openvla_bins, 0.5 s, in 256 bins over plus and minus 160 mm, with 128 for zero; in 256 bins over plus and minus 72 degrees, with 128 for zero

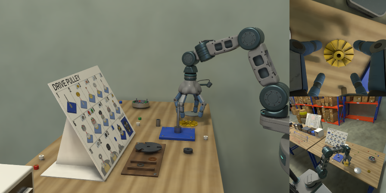R 216 76 1657, -1 98 20, -61 16 -78, 101, tips 0 -60 157, 60 0 158, 0 60 158, -60 0 158. Base. Camera 473, 1 -98 -21

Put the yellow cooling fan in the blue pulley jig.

126 136 128 128 128 128 161 128 128 128 128 128 128 128 128 128 128 128 128 128 128 128
